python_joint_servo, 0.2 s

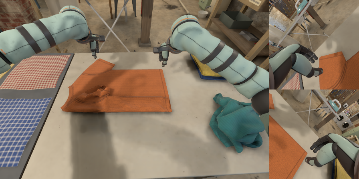R joints 78 47 -41 94 79 -105 83, 653 -154 93, 0 0 -100, 100 1 0, 24, tips 13 21 104, 18 58 105, 4 58 106. L joints 98 47 -70 71 85 -78 73, 722 145 94, 0 0 -100, -100 0 0, 27, tips 13 -20 105, 18 -59 105, 3 -59 105. Torso joints 140. Base. Head -3 35. Camera 222 -5 441, 63 -4 -78, -5 -100 1
right.servo_j([1.355, 0.824, -0.718, 1.636, 1.373, -1.826, 1.456])
right.gripper.move(0.024)
right.move_thumb(0.013, 0.021, 0.104)
right.move_index(0.018, 0.058, 0.105)
right.move_middle(0.004, 0.058, 0.106)
left.servo_j([1.711, 0.820, -1.227, 1.240, 1.485, -1.366, 1.270])
left.gripper.move(0.027)
left.move_thumb(0.013, -0.020, 0.105)
left.move_index(0.018, -0.059, 0.105)
left.move_middle(0.003, -0.059, 0.105)
torso.move(0.140)
base.move(0.000, 0.000, 0.000)
head.move(-0.052, 0.618)

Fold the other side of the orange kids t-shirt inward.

right.servo_j([1.354, 0.823, -0.718, 1.634, 1.372, -1.824, 1.454])
right.move_index(0.018, 0.057, 0.105)
right.move_middle(0.004, 0.057, 0.105)
left.servo_j([1.711, 0.818, -1.227, 1.237, 1.484, -1.365, 1.268])
left.move_index(0.018, -0.059, 0.106)
